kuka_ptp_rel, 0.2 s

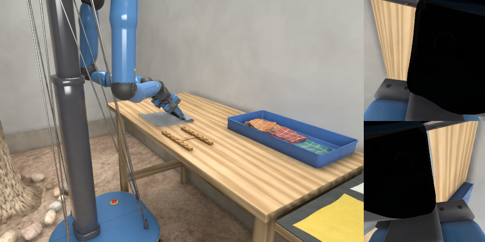R joints -38 -14 101 -30 -56 -41, 431 -55 34, 66 -1 -75, 75 -1 66, 2. L joints -37 -15 101 -29 -55 -43, 433 59 33, 66 0 -75, -75 1 -66, 2. Torso joints 755. Base. Camera -339 -1231 478, 52 79 -32, 84 -55 1

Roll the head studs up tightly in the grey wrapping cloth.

R: PTP_REL {A1 -0.56, A2 -0.25, A3 -1.07, A4 -2.10, A5 1.76, A6 2.20}
L: PTP_REL {A1 -0.68, A2 -0.50, A3 -0.99, A4 -2.35, A5 2.25, A6 2.83}
L: GRIP(5.2)
